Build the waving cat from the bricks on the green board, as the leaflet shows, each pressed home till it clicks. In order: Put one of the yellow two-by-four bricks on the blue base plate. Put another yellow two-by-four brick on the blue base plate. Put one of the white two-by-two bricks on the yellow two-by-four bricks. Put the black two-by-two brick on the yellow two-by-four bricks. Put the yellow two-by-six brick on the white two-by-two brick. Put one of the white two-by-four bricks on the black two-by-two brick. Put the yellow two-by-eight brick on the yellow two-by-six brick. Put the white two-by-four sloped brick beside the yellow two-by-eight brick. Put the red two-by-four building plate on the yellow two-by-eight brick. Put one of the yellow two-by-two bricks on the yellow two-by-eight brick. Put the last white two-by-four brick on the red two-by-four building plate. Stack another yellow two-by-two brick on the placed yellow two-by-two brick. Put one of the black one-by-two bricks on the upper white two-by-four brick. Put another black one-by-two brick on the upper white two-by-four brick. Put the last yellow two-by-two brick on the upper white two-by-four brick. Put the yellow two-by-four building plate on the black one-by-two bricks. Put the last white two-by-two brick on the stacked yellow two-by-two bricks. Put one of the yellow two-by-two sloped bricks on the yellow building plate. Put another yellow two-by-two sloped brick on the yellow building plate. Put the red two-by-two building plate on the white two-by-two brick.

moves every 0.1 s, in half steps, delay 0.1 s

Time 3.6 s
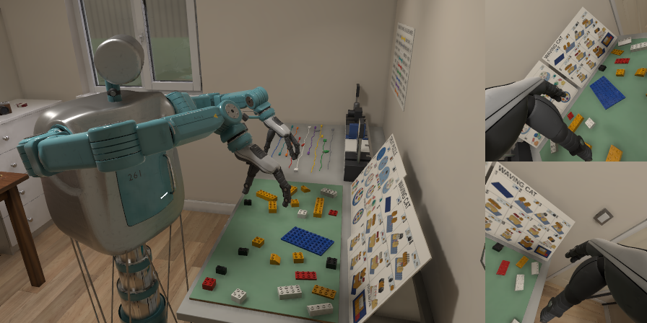C523 R511611460500600500585500448096t515488623i524605624m506606625e437561421 L530626568500600500415500552096t515512623i521394624m504394625e463594635

hold
hold
B500502504
B499507517
B497514534
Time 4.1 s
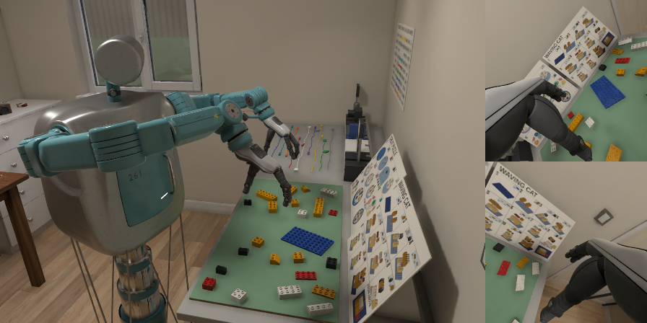C523 R512610461500600500586500448096t515488623i524605624m506606625e438561422 L530626570500600500414500552096t515512623i521394624m504394625e463594635

B495521549
B494525560
B493527565
B493526564
B494524557
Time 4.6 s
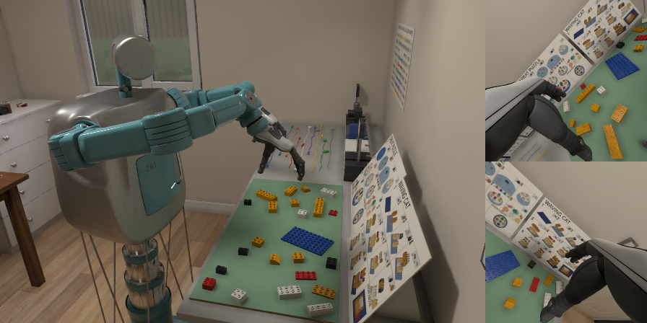C523 R525610498500600500594500467096t515488623i524605624m506606625e458561442 L520626608500600500406500533096t515512623i521394624m504394625e443594656

B496519545
B497512529
B499505513
B500504511
B502510524
